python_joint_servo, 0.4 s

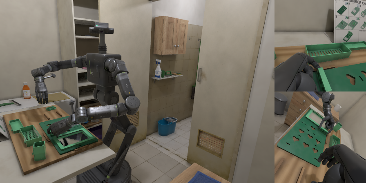R joints 75 48 -83 105 98 -55 -32, 422 -109 1005, 0 0 -100, 14 99 0, 49, tips 15 15 125, 21 79 126, 4 79 125, -12 79 122, -28 82 109. L joints 11 49 -25 98 79 -38 21, 460 214 906, -1 -70 -71, -100 2 -1, 39, tips 16 -10 124, 15 -82 125, 6 -46 62, -10 -43 56, -22 -42 51. Torso joints 390. Base. Camera 745 1244 1426, -65 -71 -26, -74 67 3
right.servo_j([1.310, 0.844, -1.451, 1.829, 1.707, -0.968, -0.555])
right.gripper.move(0.049)
right.move_thumb(0.015, 0.015, 0.125)
right.move_index(0.021, 0.079, 0.126)
right.move_middle(0.004, 0.079, 0.125)
right.move_ring(-0.012, 0.079, 0.122)
right.move_little(-0.028, 0.082, 0.109)
left.servo_j([0.200, 0.852, -0.431, 1.715, 1.372, -0.666, 0.375])
left.gripper.move(0.039)
left.move_thumb(0.016, -0.010, 0.124)
left.move_index(0.015, -0.082, 0.125)
left.move_middle(0.006, -0.046, 0.062)
left.move_ring(-0.010, -0.043, 0.056)
left.move_little(-0.022, -0.042, 0.051)
torso.move(0.390)
base.move(0.000, 0.000, 0.000)

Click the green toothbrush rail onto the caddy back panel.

right.servo_j([1.310, 0.842, -1.451, 1.826, 1.708, -0.969, -0.556])
right.move_index(0.021, 0.079, 0.125)
right.move_ring(-0.012, 0.078, 0.121)
left.servo_j([0.195, 0.836, -0.437, 1.690, 1.380, -0.654, 0.344])
left.gripper.move(0.024)
left.move_thumb(0.018, -0.049, 0.115)
left.move_index(0.019, -0.044, 0.115)
left.move_middle(0.006, -0.045, 0.063)
left.move_little(-0.021, -0.041, 0.051)
